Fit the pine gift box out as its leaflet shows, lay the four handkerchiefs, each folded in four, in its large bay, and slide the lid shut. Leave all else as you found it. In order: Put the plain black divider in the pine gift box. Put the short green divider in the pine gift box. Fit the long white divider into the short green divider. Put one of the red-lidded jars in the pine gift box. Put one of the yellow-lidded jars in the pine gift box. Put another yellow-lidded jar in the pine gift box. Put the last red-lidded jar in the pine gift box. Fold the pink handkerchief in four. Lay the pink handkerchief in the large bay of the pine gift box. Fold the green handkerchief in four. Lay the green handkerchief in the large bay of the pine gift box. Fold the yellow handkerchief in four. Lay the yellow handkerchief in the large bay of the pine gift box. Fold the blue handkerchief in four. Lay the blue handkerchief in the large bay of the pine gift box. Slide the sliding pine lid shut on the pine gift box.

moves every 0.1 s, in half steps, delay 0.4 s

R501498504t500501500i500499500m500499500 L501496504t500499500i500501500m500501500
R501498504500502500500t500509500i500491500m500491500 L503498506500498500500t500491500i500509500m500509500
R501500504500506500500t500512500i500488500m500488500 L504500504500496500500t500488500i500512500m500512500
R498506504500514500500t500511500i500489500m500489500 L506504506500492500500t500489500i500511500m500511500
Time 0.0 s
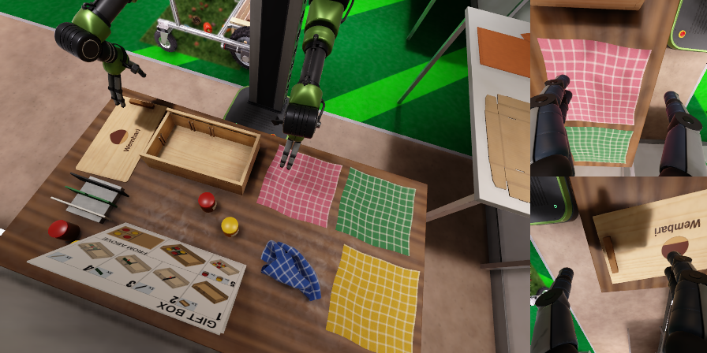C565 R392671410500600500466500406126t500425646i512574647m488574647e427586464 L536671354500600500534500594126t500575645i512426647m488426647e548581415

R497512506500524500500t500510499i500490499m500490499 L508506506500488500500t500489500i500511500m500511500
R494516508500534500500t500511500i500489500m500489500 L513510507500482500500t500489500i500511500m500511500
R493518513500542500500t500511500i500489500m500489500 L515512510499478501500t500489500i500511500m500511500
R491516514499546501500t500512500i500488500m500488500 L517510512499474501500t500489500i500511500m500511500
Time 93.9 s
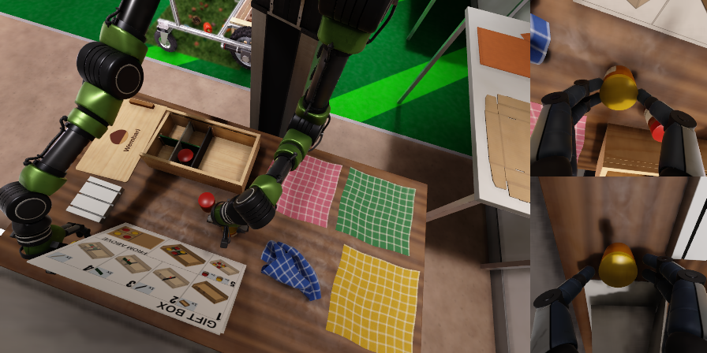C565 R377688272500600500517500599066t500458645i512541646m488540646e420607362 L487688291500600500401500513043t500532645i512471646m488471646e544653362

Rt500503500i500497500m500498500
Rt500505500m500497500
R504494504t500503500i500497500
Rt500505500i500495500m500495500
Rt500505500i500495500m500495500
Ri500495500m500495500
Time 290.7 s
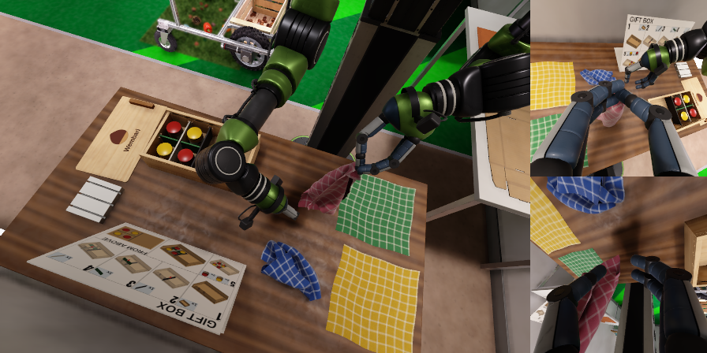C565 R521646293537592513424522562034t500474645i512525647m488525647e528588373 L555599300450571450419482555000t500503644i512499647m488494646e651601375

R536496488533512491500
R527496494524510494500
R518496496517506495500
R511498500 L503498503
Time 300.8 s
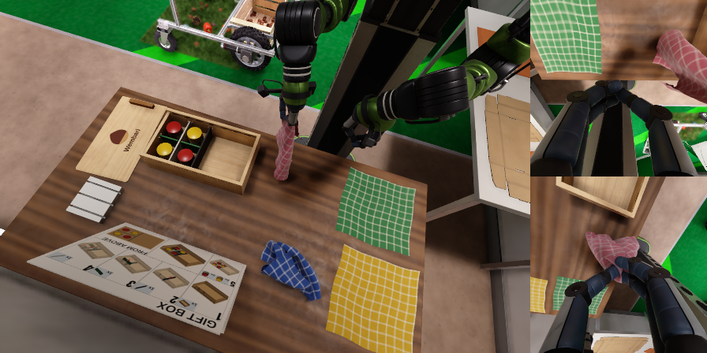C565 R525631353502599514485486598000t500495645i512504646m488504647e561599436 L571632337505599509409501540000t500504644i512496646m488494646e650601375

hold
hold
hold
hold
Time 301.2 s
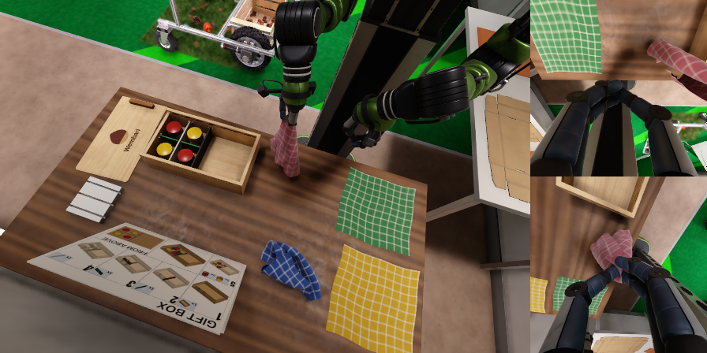C565 R525631353502599514485486598000t500495645i512504646m488504647e561599436 L571631337505599509409501540000t500504645i512496646m488495646e650601375

hold
hold
hold
hold
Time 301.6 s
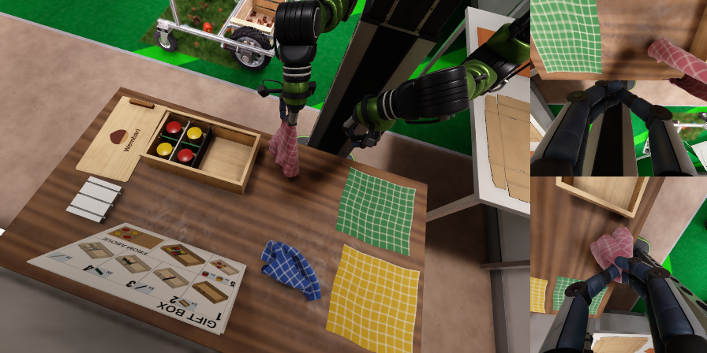C565 R525631353502599514485486598000t500495645i512504646m488504647e561599436 L571632337505599509409501540000t500504644i512496646m488495646e650601375

hold
hold
hold
hold
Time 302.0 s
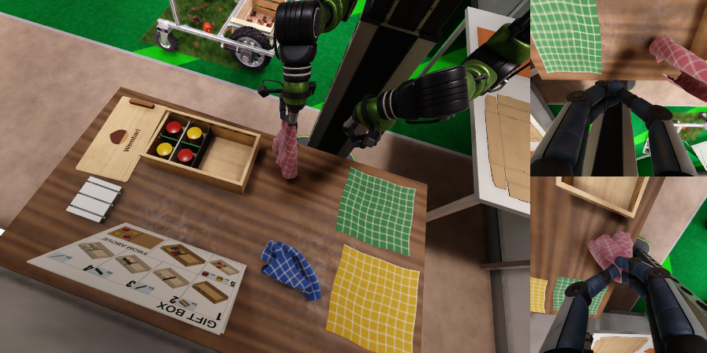C565 R525631353502599514485486598000t500495645i512504646m488504647e561599436 L571632337505599509409501540000t500504644i512496646m488495646e650601375

hold
hold
hold
hold
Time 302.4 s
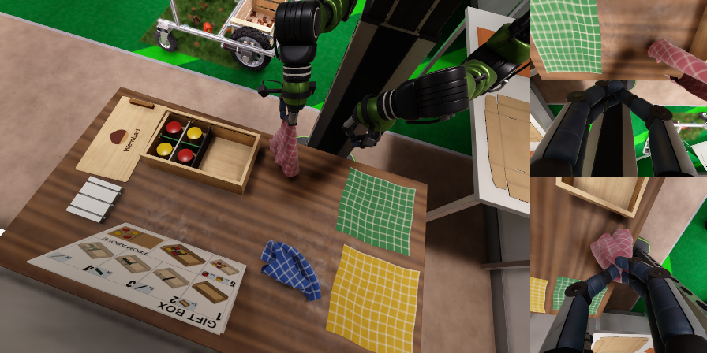C565 R525631353502599514485486598000t500495645i512504646m488504647e561599436 L571632337505599509409501540000t500504644i512496646m488495646e650601375

hold
hold
hold
hold
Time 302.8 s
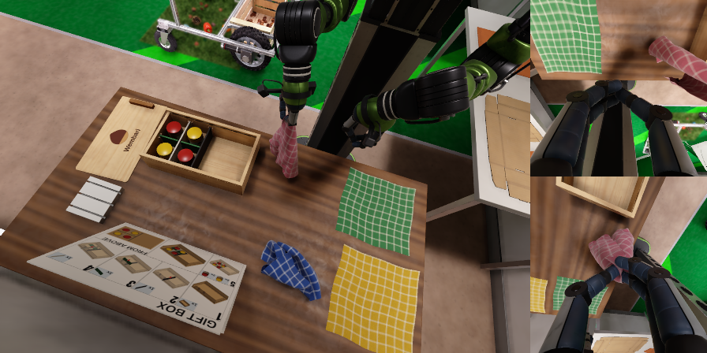C565 R525631353502599514485486598000t500495645i512504646m488504647e561599436 L571632337505599509409501540000t500504644i512496646m488495646e650601375

hold
hold
hold
hold
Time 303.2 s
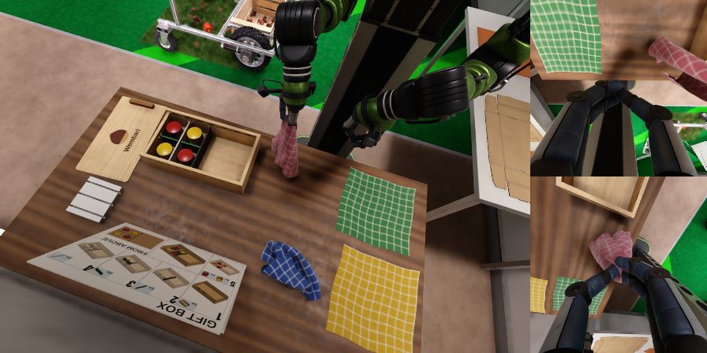C565 R525631353502599514485486598000t500495645i512504646m488504647e561599436 L571632337505599509409501540000t500504644i512496646m488495646e650601375

hold
hold
hold
hold
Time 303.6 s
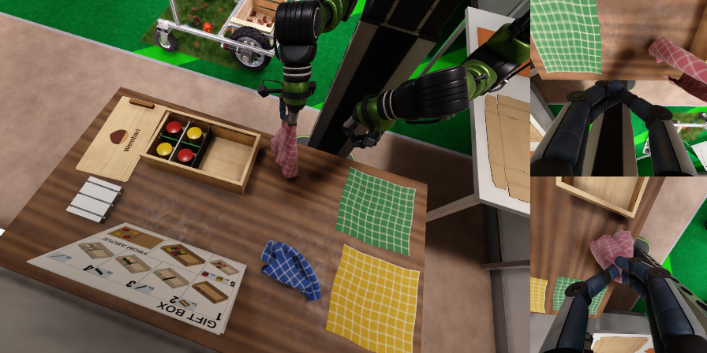C565 R525631353502599514485486598000t500495645i512504646m488504647e561599436 L571632337505599509409501540000t500504644i512496646m488495646e650601375

hold
Li500501500
hold
hold
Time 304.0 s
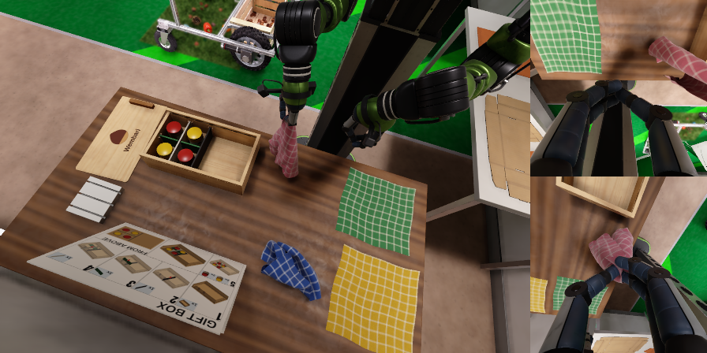C565 R525631353502599514485486598000t500495645i512504646m488504647e561599436 L571632337505599509409501540000t500504644i512496646m488495646e650601375

hold
hold
hold
hold
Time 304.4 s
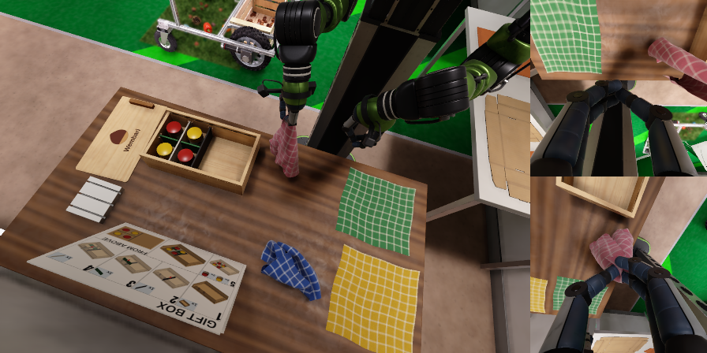C565 R525631353502599514485486598000t500495645i512504646m488504647e561599436 L571632337505599509409501540000t500504644i512496646m488495646e650601375

hold
hold
hold
hold
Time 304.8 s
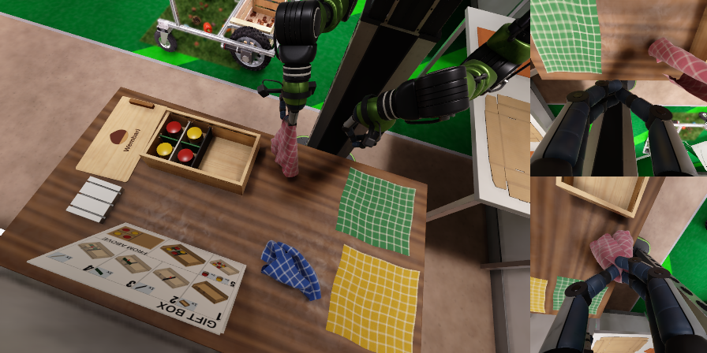C565 R525631353502599514485486598000t500495645i512504646m488504647e561599436 L571632337505599509409501540000t500504644i512496646m488495646e650601375

hold
hold
hold
hold
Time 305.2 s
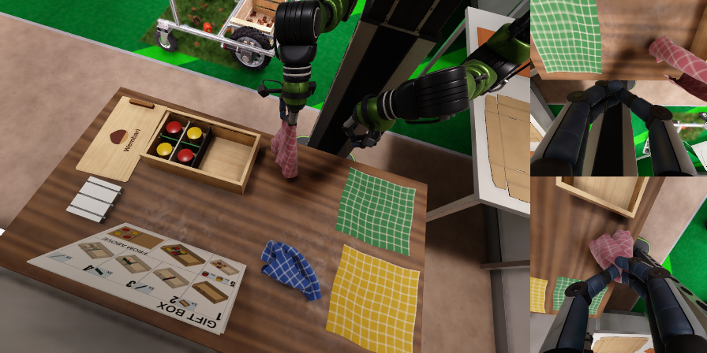C565 R525631353502599514485486598000t500495645i512504646m488504647e561599436 L571632337505599509409501540000t500504644i512496646m488495646e650601375

hold
hold
hold
hold
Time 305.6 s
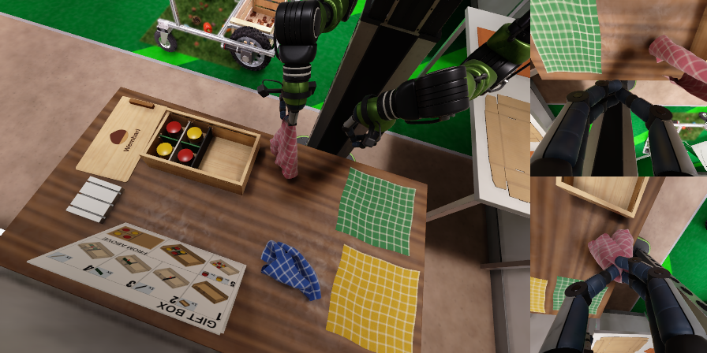C565 R525631353502599514485486598000t500495645i512504646m488504647e561599436 L571632337505599509409501540000t500504644i512496646m488495646e650601375

hold
hold
hold
hold
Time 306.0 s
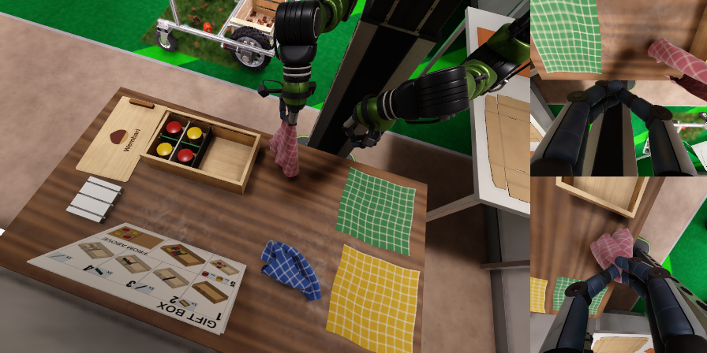C565 R525631353502599514485486598000t500495645i512504646m488504647e561599436 L571632337505599509409501540000t500504644i512496646m488495646e650601375

hold
hold
hold
hold
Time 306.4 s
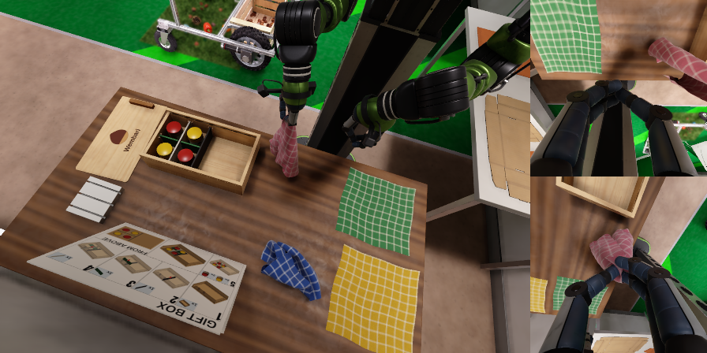C565 R525631353502599514485486598000t500495645i512504646m488504647e561599436 L571632337505599509409501540000t500504644i512496646m488495646e650601375

hold
hold
hold
hold
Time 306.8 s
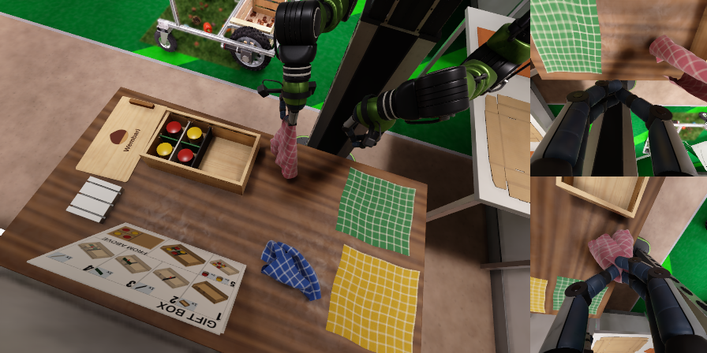C565 R525631353502599514485486598000t500495645i512504646m488504647e561599436 L571632337505599509409501540000t500504644i512496646m488495646e650601375

hold
hold
hold
hold
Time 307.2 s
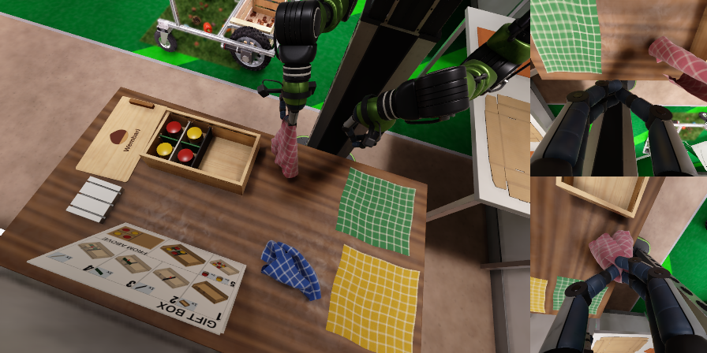C565 R525631353502599514485486598000t500495645i512504646m488504647e561599436 L571632337505599509409501540000t500504644i512496646m488495646e650601375

hold
hold
hold
hold
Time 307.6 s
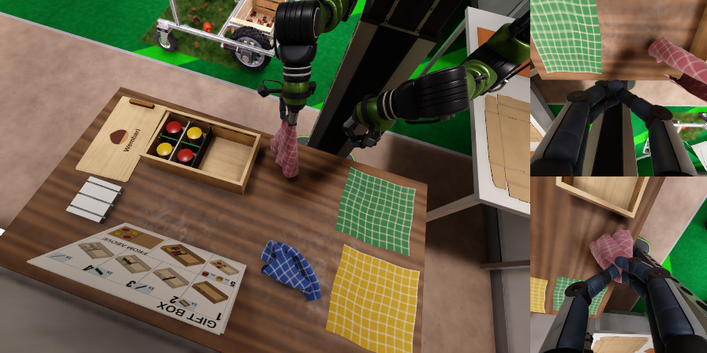C565 R525631353502599514485486598000t500495645i512504646m488504647e561599436 L571632337505599509409501540000t500504644i512496646m488495646e650601375

hold
hold
hold
hold
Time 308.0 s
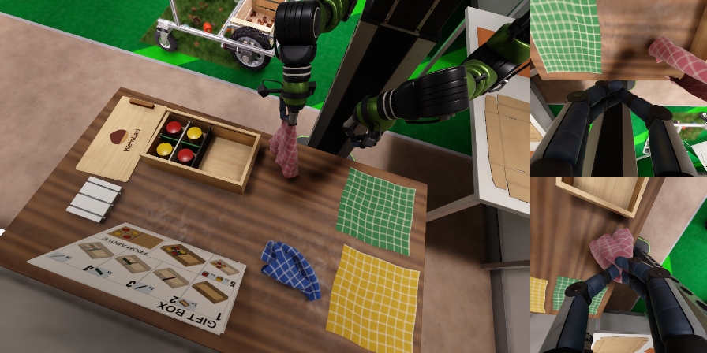C565 R525631353502599514485486598000t500495645i512504646m488504647e561599436 L571632337505599509409501540000t500504644i512496646m488495646e650601375

hold
hold
hold
hold
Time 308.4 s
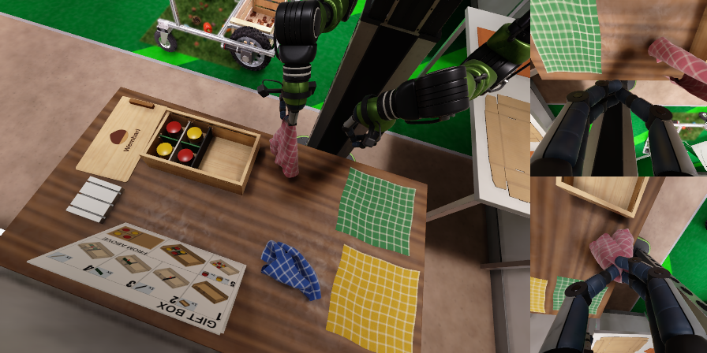C565 R525631353502599514485486598000t500495645i512504646m488504647e561599436 L571632337505599509409501540000t500504644i512496646m488495646e650601375

hold
hold
hold
hold
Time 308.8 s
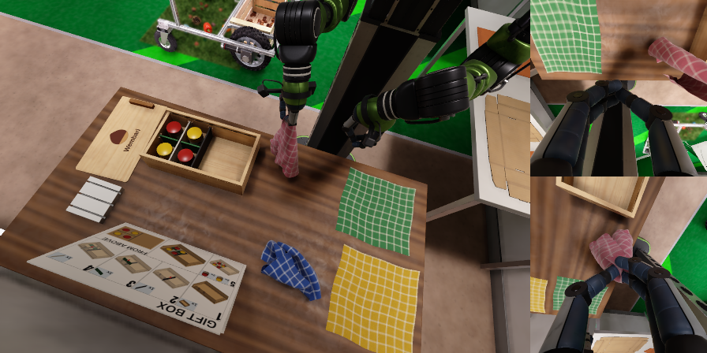C565 R525631353502599514485486598000t500495645i512504646m488504647e561599436 L571631337505599509409501540000t500504644i512496646m488495646e650601375

Li500502500
hold
Li500502499
hold
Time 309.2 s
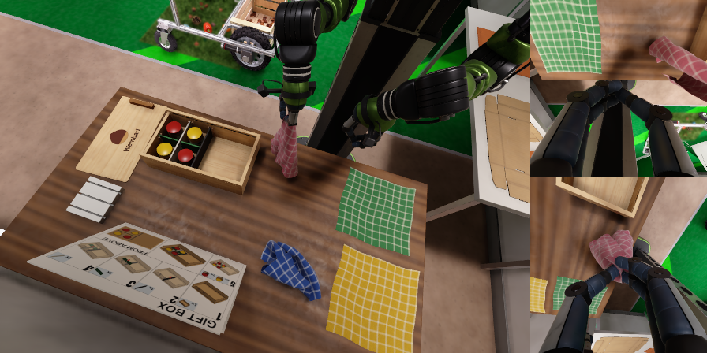C565 R525631353502599514485486598000t500495645i512504646m488504647e561599436 L571632337505599509409501540000t500504644i512496646m488495646e650601375

hold
hold
hold
hold
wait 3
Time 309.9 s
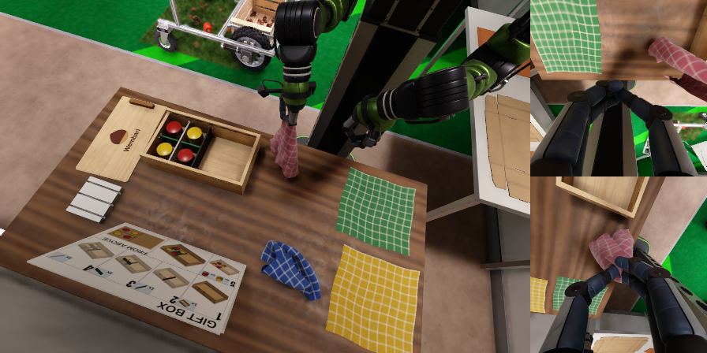C565 R525631353502599514485486598000t500495645i512504646m488504647e561599436 L571632337505599509409501540000t500504644i512496646m488495646e650601375

R503496500 L504500502499502501500i500501500
R504494496 L507502499497504503500t500505500i500495500m500496500
R507486490497498500500 L511506495491508508500t500515502i500485501m500487501
R510482485496496501500 L516510490487512512500t500522501i500480500m500481500
R513474479494494503500 L522514488483516517500i500482501
R515470475494492503500 L524516485478520518500i500489500m500490500
R515468472493492504500 L527518485475522521500
R515468472493492504500 L529518484475524521500t500501500
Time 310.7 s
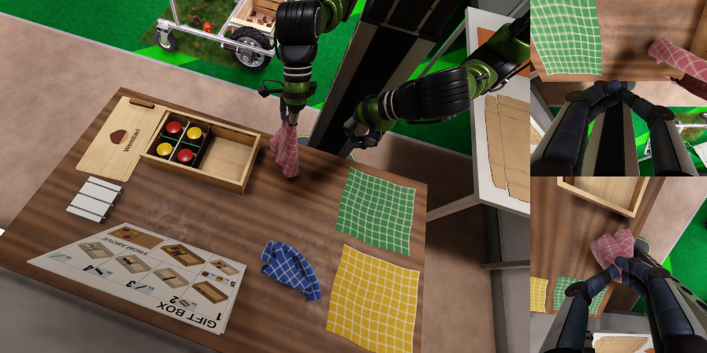C565 R526631353502599514485486598000t500495645i512504646m488504647e561599435 L572632337504600507409501542000t500509645i512492646m488491646e651601375

R515468472494492503500 L529518484474524522500
R513468471494492503500 L527520482474522522500
R513468471494492503500 L527520482474522522500
R516468471494492503500 L527520482477522522500i500501500
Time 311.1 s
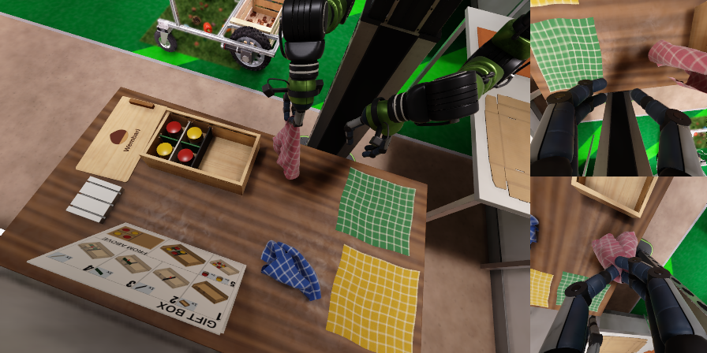C565 R528626348500599511482489598000t500495645i512504646m488504647e558599433 L575635334494600496414497552034t500526645i512475647m488476646e657601380

R516466471494492503500 L527520482475524521500
R516468471496492504500 L527520482475524521500
R513468471493492504500 L526522484474524522500
R515470469493494504500 L526524484474522522500
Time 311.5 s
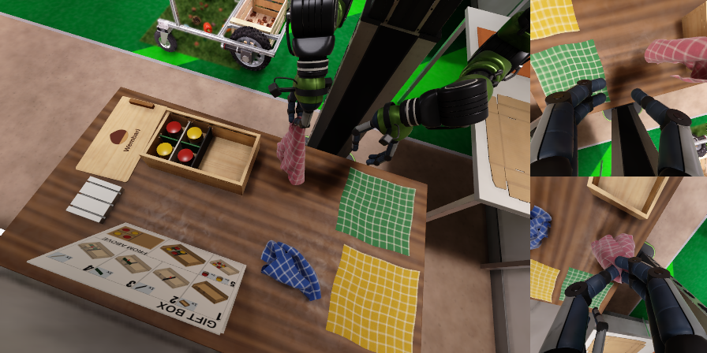C565 R530621343497600508477492597000t500495645i512503646m488504647e556600429 L579638330480597483423495563034t500526645i512474647m488475646e664600388

R513472471494494503500 L522522485475522523500
R515474472496494504500 L519522488477522522500
R513478473497494506500 L516520490477522525500
R513478473497494506500 L514522492477522525500
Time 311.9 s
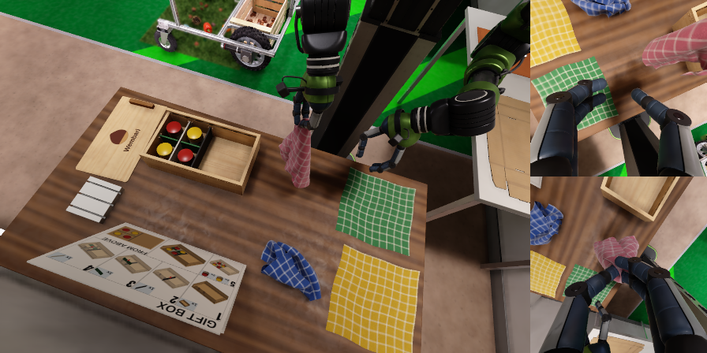C565 R532616338495600504473494596000t500495645i512503646m488504647e553601424 L583641327466590474433495574034t500526645i512475647m488475646e668599395

R515480472497494506500 L513520490477522525500
R515480472497494506500 L513522490477522525500
R515482472498492504500 L513524493478522524500
R515482472498492504500 L512524492477522525500
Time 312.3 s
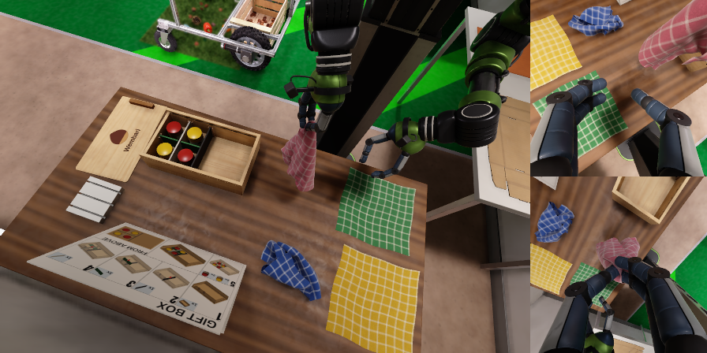C565 R534612333492600501470496595000t500495645i512503646m488504647e551601420 L586645324450581468443498582034t500526645i512475647m488475646e668597401

R515482472498492504500 L512524492477522525500
R513480471497494506500 L510524490477522525500
R512480472497494506500 L512524492478522524500
R513480473497494506500 L512522492478520524500
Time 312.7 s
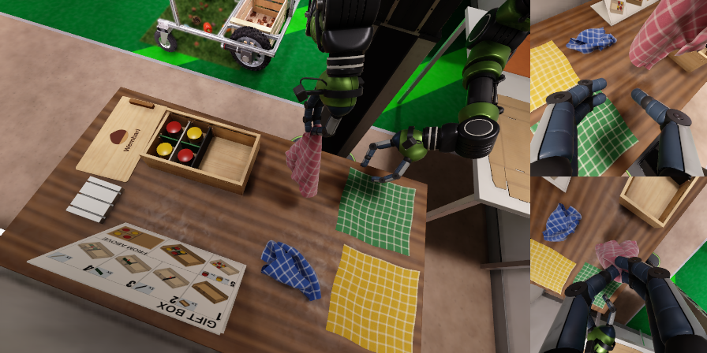C565 R536609328489599500466497594000t500495645i512503646m488504647e550601414 L588648322435568466454501589034t500526645i512475647m488475646e665597404

R513484476497494506500 L510520493478518521500
R510486479 L509518495481516518500
R507488485498496504500 L507514496486514514500
R506492492 L506510497490510510500
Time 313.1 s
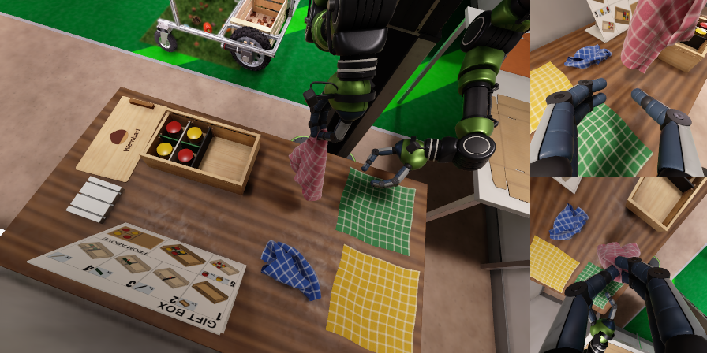C565 R538606323486599498463496593000t500495645i512503646m488504647e549601408 L589652321422553467466507594034t500526645i512475647m488475646e661598402

R504494496
hold
hold
hold
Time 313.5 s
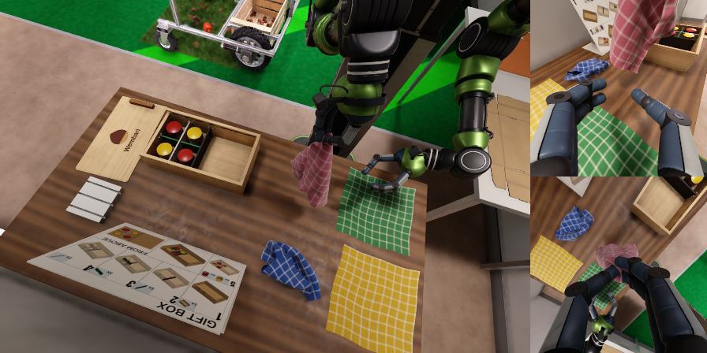C565 R540603319484599497460496592000t500495645i512503646m488504647e549601404 L590655319414540470474514595034t500526645i512475647m488475646e658599398

hold
hold
hold
hold
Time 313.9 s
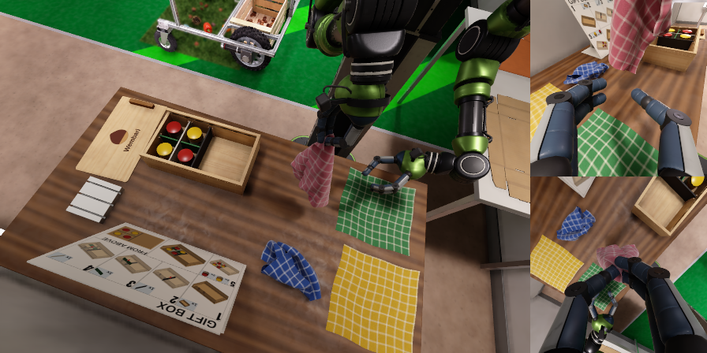C565 R541603318483598497459496591000t500495645i512503646m488504647e549601403 L591656319412538471476516596034t500526645i512475647m488475646e657599397

hold
hold
hold
hold
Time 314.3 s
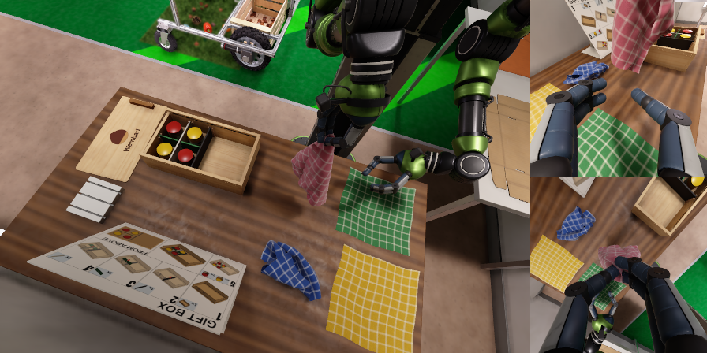C565 R541603318483598496459496591000t500495645i512503646m488504647e549601403 L591656319412538471476516596034t500526645i512475647m488475646e657599397

hold
hold
hold
hold
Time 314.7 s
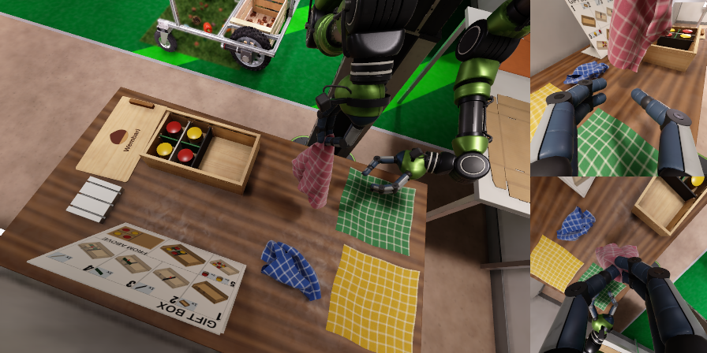C565 R541603318483598496459496591000t500495645i512503646m488504647e549601403 L591656319412538471476516596034t500526645i512475647m488475646e657599397

hold
hold
hold
hold
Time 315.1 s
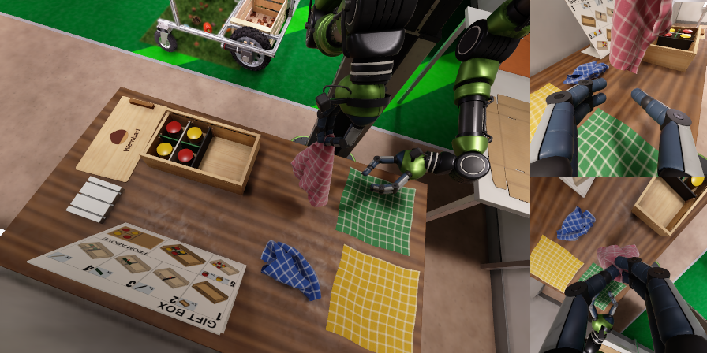C565 R541603318483598496459496591000t500495645i512503646m488504647e549601403 L591656319412538471476516596034t500526645i512475647m488475646e657599397

hold
hold
hold
hold
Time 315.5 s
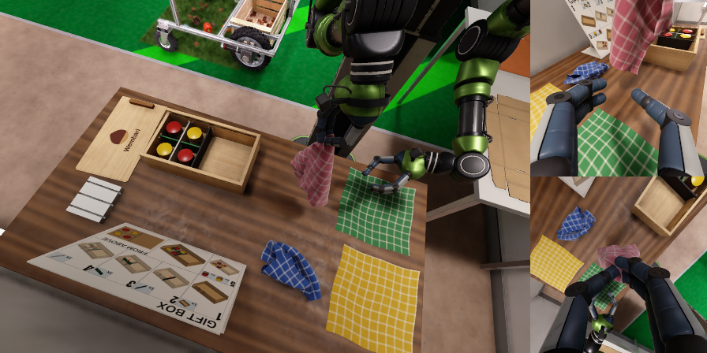C565 R541603318483598496459496591000t500495645i512503646m488504647e549601403 L591656319412538471476516596034t500526645i512475647m488475646e657599397

hold
hold
hold
hold
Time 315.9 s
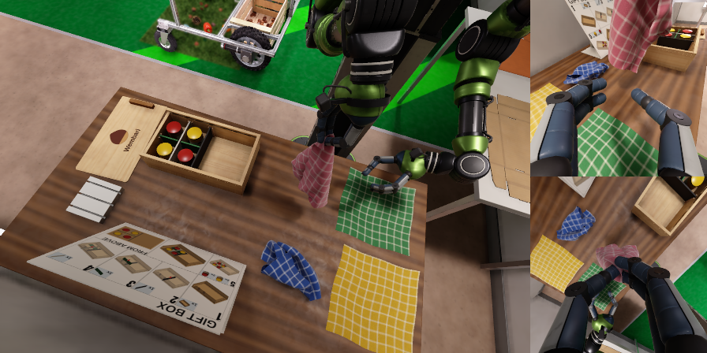C565 R541603318483598496459496591000t500495645i512503646m488504647e549601403 L591656319412538471476516596034t500526645i512475647m488475646e657599397

hold
hold
hold
hold
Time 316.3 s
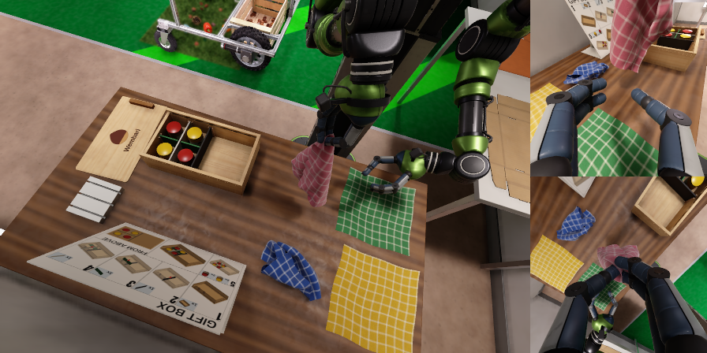C565 R541603318483598496459496591000t500495645i512503646m488504647e549601403 L591656319412538471476516596034t500526645i512475647m488475646e657599397

hold
hold
hold
hold
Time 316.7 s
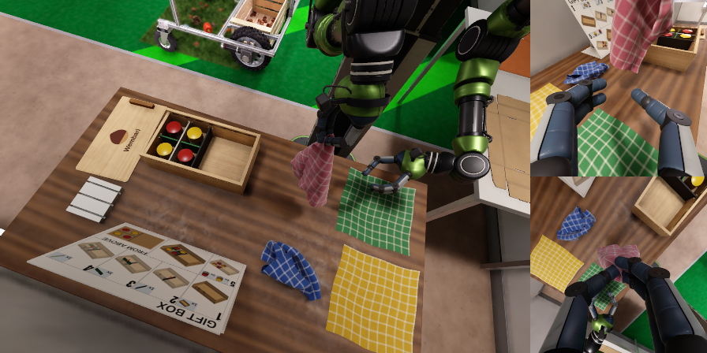C565 R541603318483598496459496591000t500495645i512503646m488504647e549601403 L591656319412538471476516596034t500526645i512475647m488475646e657599397

R501498501500498500500 L497498503
R503498500500496500500 L494496503501502499500
R504500499500490500500 L490492504501504499500
R507500496500486500500 L484488504503506497500
R509500495500480500500 L479484507504508499500
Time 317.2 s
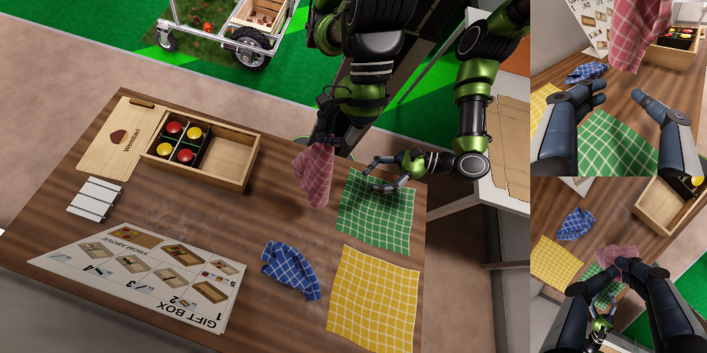C565 R541603318483598496459496591000t500495645i512503646m488504647e549601403 L591656319412538471476516596034t500526645i512475647m488475646e657599397

R510498493500476500500 L474482508504508499500
R512498492500474500500 L473482509506510497500
R512498492500474500500 L473482509504510496500
R512500492500474500500 L473482509504510496500
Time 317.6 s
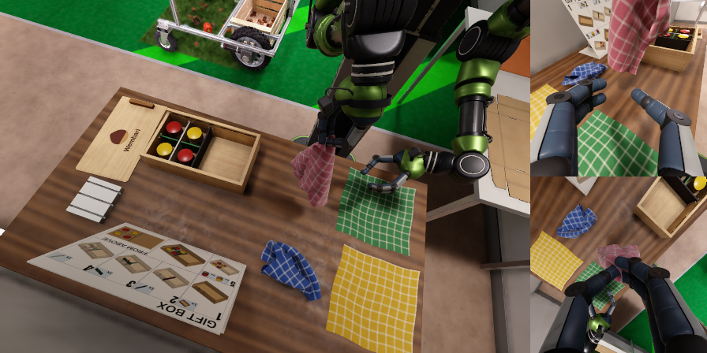C565 R541603317483598496454496589000t500495645i512503646m488504647e549601403 L589655319412539474478515596034t500526645i512475647m488475646e658599396

R512500492500474500500 L472482508504510496500
R514498492500472500500 L472480508504510496500
R514498492500472500500 L472480508503510497500
R512498492500472500500 L473480509504512499500
